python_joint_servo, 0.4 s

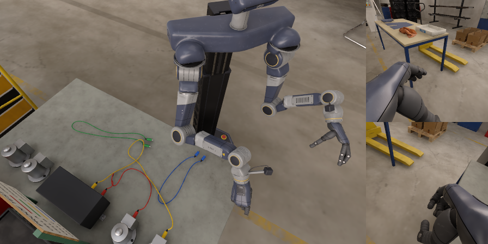R joints 17 36 -47 86 7 -77 72, 593 -74 911, 14 39 -91, 86 -50 -9, 13, tips 17 27 107, 17 67 108, 7 44 74, -10 41 66, -22 39 59. L joints 25 21 4 115 32 -86 19, 511 277 1037, 37 -52 -77, -89 -43 -14, 96, tips 15 12 123, 21 -106 124, 4 -106 125, -13 -107 122, -28 -104 102. Torso joints 611. Base. Camera 741 -411 1838, -55 15 -82, 25 97 1
right.servo_j([0.295, 0.637, -0.823, 1.505, 0.119, -1.352, 1.264])
right.gripper.move(0.013)
right.move_thumb(0.017, 0.027, 0.107)
right.move_index(0.017, 0.067, 0.108)
right.move_middle(0.007, 0.044, 0.074)
right.move_ring(-0.010, 0.041, 0.066)
right.move_little(-0.022, 0.039, 0.059)
left.servo_j([0.443, 0.360, 0.073, 2.010, 0.561, -1.508, 0.338])
left.gripper.move(0.096)
left.move_thumb(0.015, 0.012, 0.123)
left.move_index(0.021, -0.106, 0.124)
left.move_middle(0.004, -0.106, 0.125)
left.move_ring(-0.013, -0.107, 0.122)
left.move_little(-0.028, -0.104, 0.102)
torso.move(0.611)
base.move(0.000, 0.000, 0.000)

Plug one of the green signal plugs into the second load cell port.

right.servo_j([0.314, 0.523, -0.918, 1.624, 0.249, -1.201, 0.947])
right.gripper.move(0.014)
right.move_thumb(0.016, 0.027, 0.107)
right.move_little(-0.021, 0.039, 0.059)
left.servo_j([0.443, 0.360, 0.073, 2.009, 0.560, -1.506, 0.338])
